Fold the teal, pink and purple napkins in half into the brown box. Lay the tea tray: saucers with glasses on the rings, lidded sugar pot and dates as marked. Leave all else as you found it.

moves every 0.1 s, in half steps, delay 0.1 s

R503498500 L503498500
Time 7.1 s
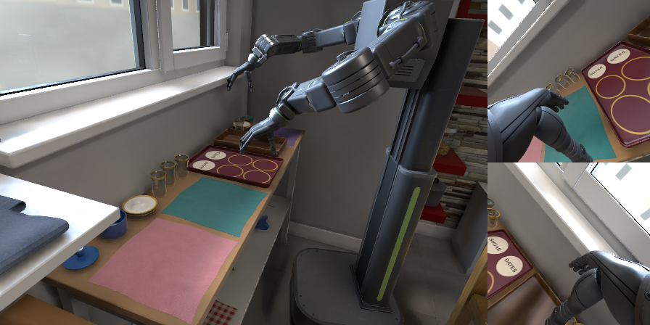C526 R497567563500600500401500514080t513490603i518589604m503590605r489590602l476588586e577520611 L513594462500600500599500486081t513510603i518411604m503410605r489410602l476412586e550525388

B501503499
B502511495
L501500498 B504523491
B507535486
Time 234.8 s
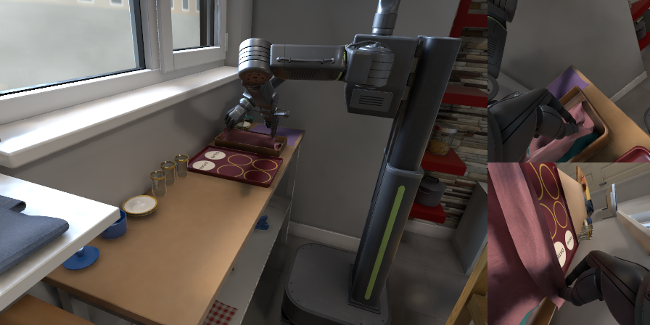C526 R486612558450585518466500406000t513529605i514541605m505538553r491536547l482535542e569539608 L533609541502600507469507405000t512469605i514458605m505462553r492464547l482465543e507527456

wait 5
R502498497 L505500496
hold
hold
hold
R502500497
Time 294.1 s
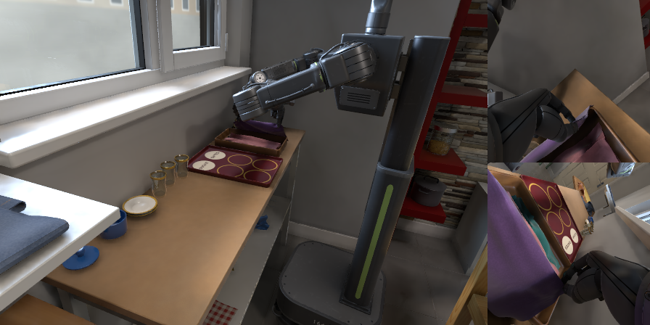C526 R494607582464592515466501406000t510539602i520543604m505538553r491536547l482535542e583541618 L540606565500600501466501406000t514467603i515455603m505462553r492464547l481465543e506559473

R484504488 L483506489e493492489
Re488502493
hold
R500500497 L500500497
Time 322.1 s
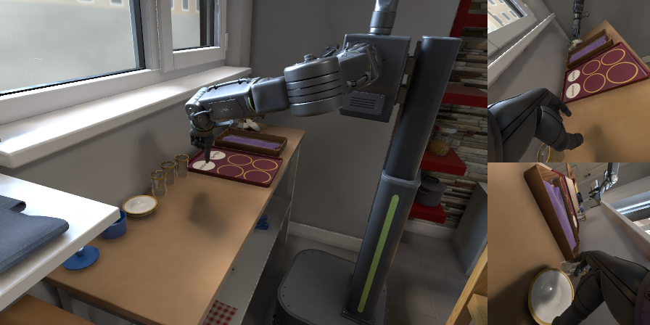C526 R521617621449585515453487413080t512471591i517607592m503603595r488592596l475581587e605535613 L474594449500600501517500402021t513484605i513437606m505463563r492466555l482467550e529528381

Rt501497497l497536486
Rr501512493l501511490
Rt500500501m501500500r500506497l502504495
R500500500t500503502i500498501m500498501
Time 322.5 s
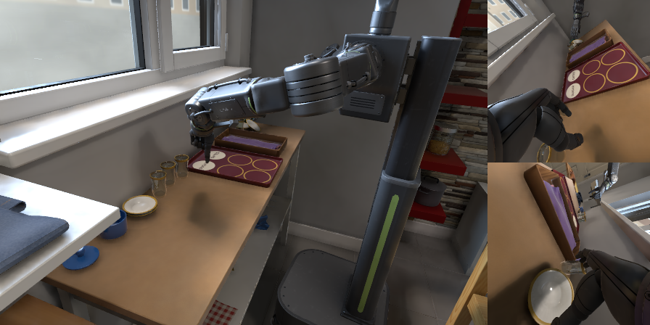C526 R521617621449585515453487413080t513470590i517610590m503610591r490609589l475603572e605535613 L474594449500600501517500402021t513484605i513437606m505463563r492466555l482467550e529528381

R499504502t500502502i500498502m500497502r500499502l500501500e500510497
R496506502t500502502i500500501m500499500r500496503l501498502e494518498
R494510501t500504503i500498502m500499501r500495504l501497504
R492512501i500496503m500496504r500496503l501498502
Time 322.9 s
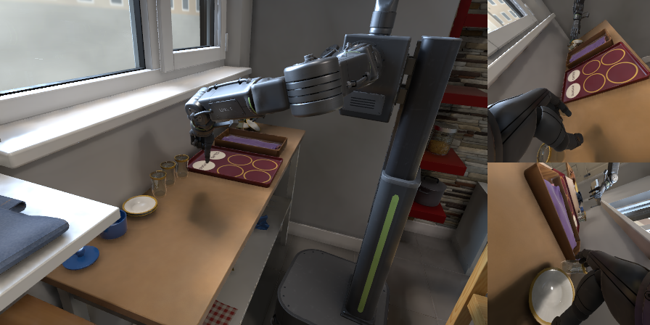C526 R520618621449585515453487413080t513472593i517608592m503608592r490606592l475602574e604536613 L474594449500600501517500402021t513484605i513437606m505463563r492466555l482467550e529528381

R493512499t500503502i500494504m500496504r500495504l501497503
R493510502i500495504m500495504l501496504
R496508502t500501501i500496503m500495503
Rt500502502i500497503m500496503
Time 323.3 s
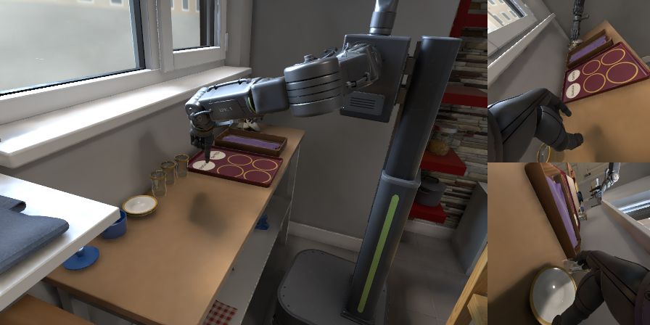C526 R519620621449585515453487413080t513476595i517602596m503603597r490601596l477597579e603538612 L474594449500600501517500402021t513484605i513437606m505463563r492466555l482467550e529528380

Rt500502502
Rt500501500i500498501m500499500
Rt500506503i500495502m500497501
Rt500501501i501500500m500500501
Rm500501500
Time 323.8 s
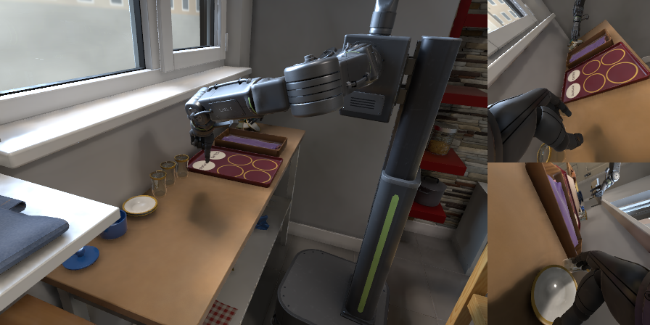C526 R519620621449585515453487413080t513480598i518598599m503600600r490601596l477597579e602539612 L474594449500600501517500402021t513484605i513437606m505463563r492466555l482467550e529528380

R501500498i500502499
R500502500
R498504499
R497508500499500502500
R494512501
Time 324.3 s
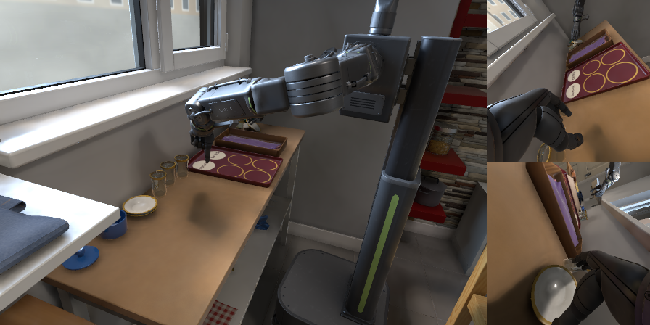C526 R518621621449585515453487413080t513479598i518600598m503601599r490601596l477597579e602539612 L474594449500600501517500402021t513484605i513437606m505463563r492466555l482467550e529528380

R494516501496500502500
R494516501
R494516501
R494516501497500500500
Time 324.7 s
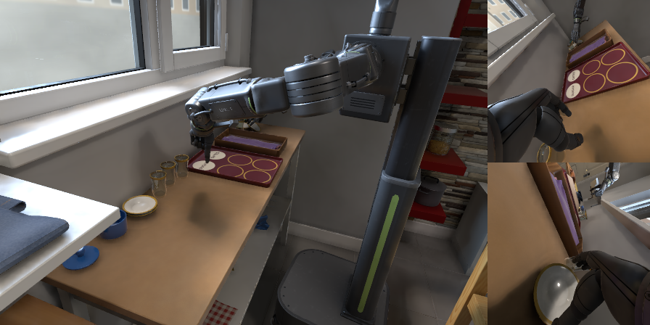C526 R517623622449585514453485413080t513479598i518600598m503601599r490601596l477597579e600542611 L474594449500600501517500402021t513484605i513437606m505463563r492466555l482467550e529528380

R494514501
R494510501
R497506500
hold
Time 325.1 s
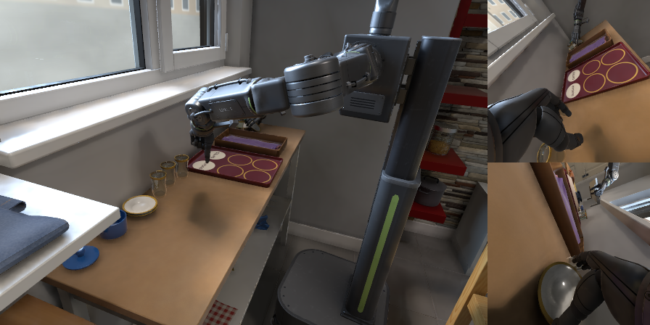C526 R516626622449585513453484413080t513479598i518600598m503601599r490601596l477597579e597545609 L474594449500600501517500402021t513484605i513437606m505463563r492466555l482467550e529528380

hold
hold
Rt500504502i500498501m500498501r500496503l500497502
Rt500505502i500497501
Rt500501501r500497501
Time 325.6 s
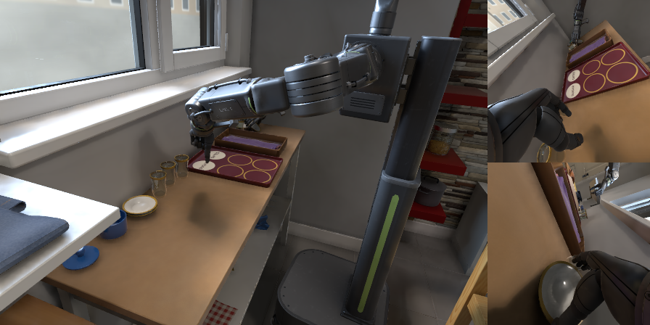C526 R516626622449585513453484413080t513482599i517598599m503599600r490598598l477593582e597545609 L474594449500600501517500402021t513484605i513437606m505463563r492466555l482467550e529528380

Rt500501500i500500501r500499500
Rt500503501i500499501m500499500
Rt500509503i500496502m500497501
Rt500499500i500498501m500500501
Rt500501500i500498501m500499500r500495503l499499501
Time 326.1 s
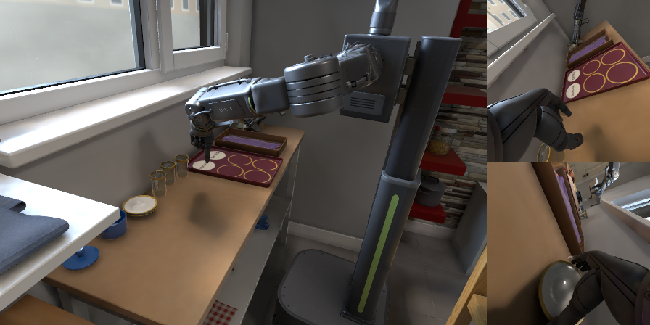C526 R516626622449585513453484413080t512487601i517595600m503597600r490597598l477592583e597545609 L474594449500600501517500402021t513484605i513437606m505463563r492466555l482467550e529528380

Rt500505502i500496502m500498501
Rt500509503i500494502m500497501
Ri500495502m500497501r499497502l500499501
Rt501507502i500495502m500498501l500498502
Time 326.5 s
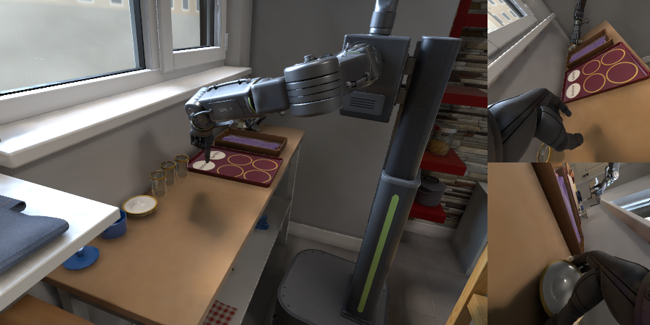C526 R516626622449585513453484413080t512489602i517593602m503595601r490592601l476590584e597545609 L474594449500600501517500402021t513484605i513437606m505463563r492466555l482467550e529528380

Rm500498501r500498501
Ri500493503r500498500
Rt500507502m500498501r500498500l500499501
Ri500492503r500498500
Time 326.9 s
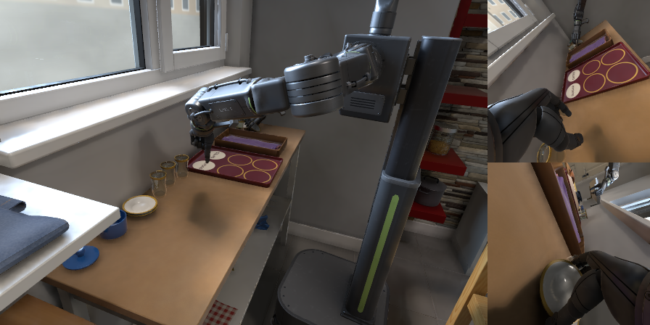C526 R516626622449585513453484413080t512490602i518593602m503593602r489590602l476588586e597545609 L474594449500600501517500402021t513484605i513437606m505463563r492466555l482467550e529528380

Rt500508502i500491503m500498501
Rr500499500l500499501
Rt501508502r500499500
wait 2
R503496500
R506492499500502500500
R508484499498502499500
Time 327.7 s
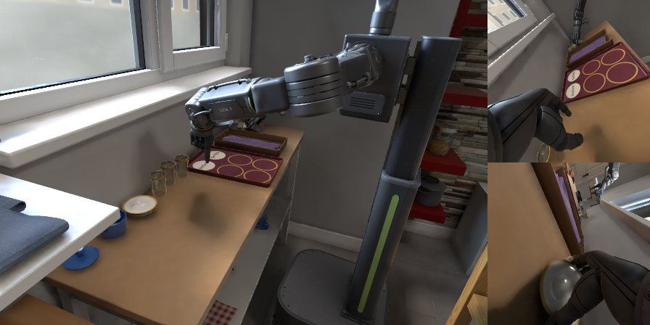C526 R516626622449585513453484413080t512490603i518593602m503591603r489588602l476586587e598544610 L474594449500600501517501402021t513484605i513437606m505463563r492466555l482467550e529528380

R510478497
R511472496500502497500
R512472494498502496500
R510474497
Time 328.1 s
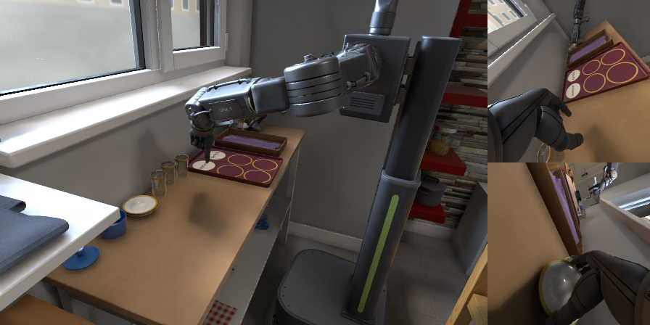C526 R517623621450585513452485414080t513490603i518593602m504591603r489588602l476586587e600541611 L474594449500600501517500402021t513484605i513437606m505463563r492466555l482467550e529528380

R510480497
hold
hold
hold
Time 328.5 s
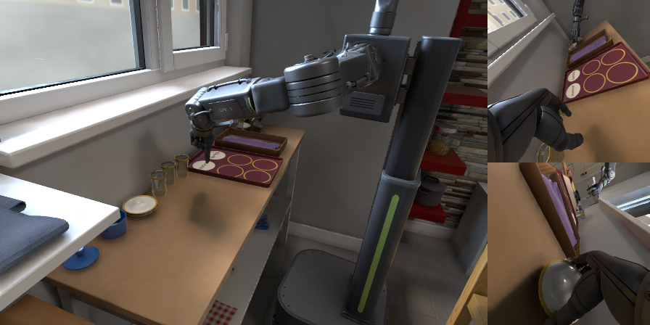C526 R518620621451586513451485414080t513490603i518593602m504591603r489588602l476586587e602539612 L474594449500600501517500402021t513484605i513437606m505463563r492466555l482467550e529528380

hold
R502496497498502499500
R504494495498506499500i498491503m500498501
R508492493495512496500
R510488490492518497500
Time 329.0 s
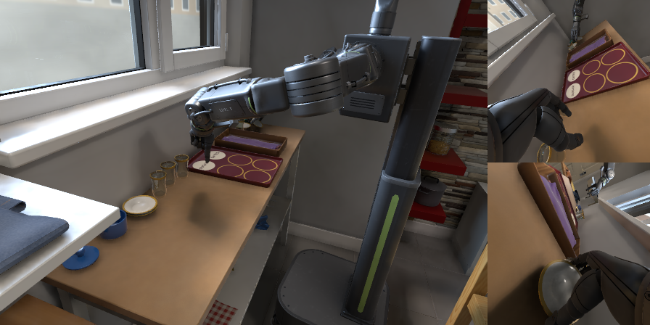C526 R519620621451586513449484415080t513489603i517593602m504591604r489588602l476586587e603538612 L474594449500600501517500402021t513484605i513437606m505463563r492466555l482467550e529528380

R513484487488524496500
R515482484486530495500
R515480481485532493500
R518480481485532493500
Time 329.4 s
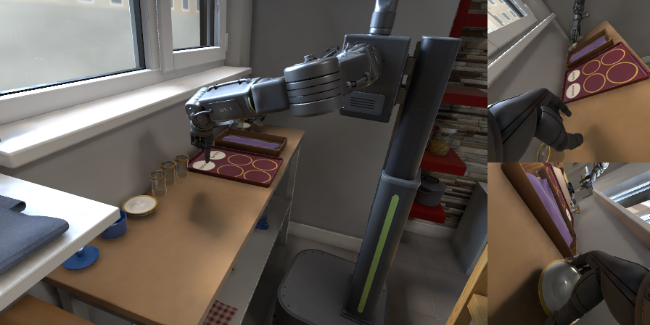C526 R521617619456589514437481425080t513489603i517593602m503591604r489588602l476586587e607535614 L474594449500600501517500402021t513484605i513437606m505463563r492466555l482467550e529528380

R516480479485532493500
R518480481485532493500
R515480481485532493500
R516480482483532492500t499507502i500492503
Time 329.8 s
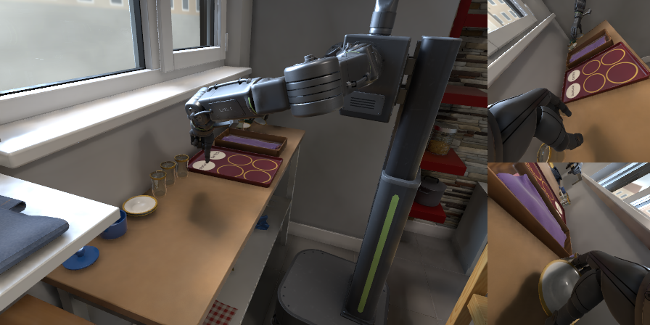C526 R523615616461591514426478437080t513489603i517593602m503591604r489588602l476586587e612532615 L474594449500600501517500402021t513484605i513437606m505463563r492466555l482467550e529528380

R514480478483534492500
R513482477485534493500t499509502i500491503r500499500l500499500
R508484471485534493500
R506488466486532492500
